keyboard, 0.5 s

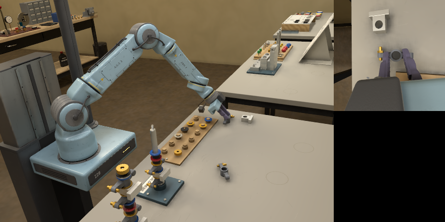R 217 630 1244, 63 74 -22, -33 0 -94, 26. Base. Camera 666, -4 43 90, 100 9 0

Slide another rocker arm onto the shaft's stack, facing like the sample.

> r17 s2 e2 x9
